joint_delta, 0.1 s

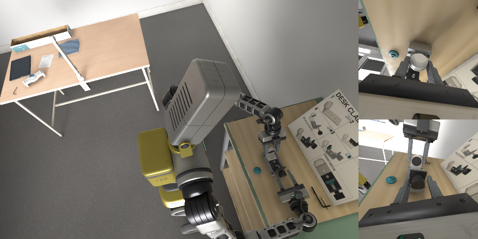R joints 18 25 -10 83 -78 82 -105, 450 -123 74, 6 97 -24, 92 4 39, 44. L joints 53 22 -59 94 -112 83 152, 446 -2 77, 2 -42 -91, 100 4 0, 44. Torso joints 459. Base. Camera 42 -331 1106, 0 52 -86, 97 -20 -11

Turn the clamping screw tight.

R444467553525503463193500 L500500500500501500500490 B500500500
